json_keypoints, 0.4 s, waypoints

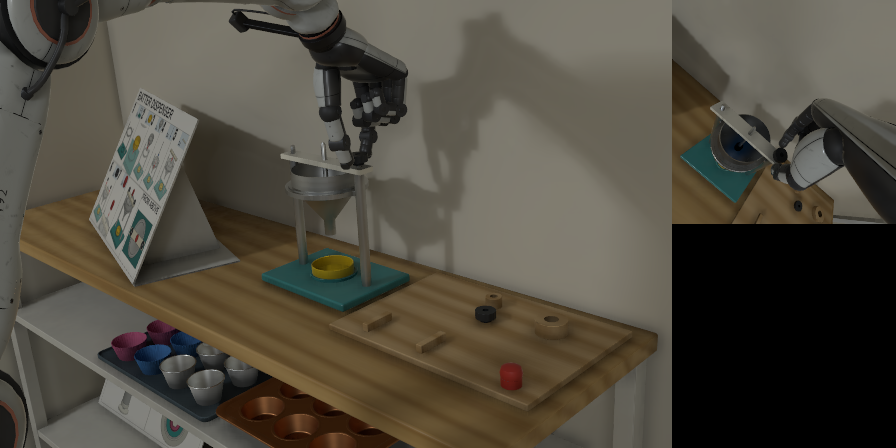R 630 439 234, 1 0 -100, 86 51 1, 18, tips 19 39 177, 24 94 178, 9 63 99, -14 59 89, -30 57 80. Camera 171 -675 539, 33 88 -33, 92 -38 -8
{"arm": {"points": [629.2, 438.6, 353.8, 614.0, 428.7, 233.6, 647.0, 448.4, 234.0], "thumb": [18.9, 38.7, 176.8], "index": [24.0, 93.8, 178.2], "middle": [9.0, 63.1, 99.3], "ring": [-13.8, 59.1, 88.7], "little": [-30.1, 57.4, 80.4]}}

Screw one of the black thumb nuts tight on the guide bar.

{"arm": {"points": [629.6, 438.2, 353.6, 622.0, 433.0, 233.5, 639.6, 443.4, 233.7], "thumb": [2.2, 52.2, 177.0], "index": [40.8, 80.8, 177.8], "middle": [9.0, 63.0, 99.1], "ring": [-13.9, 59.0, 88.8], "little": [-30.0, 57.5, 80.0]}}
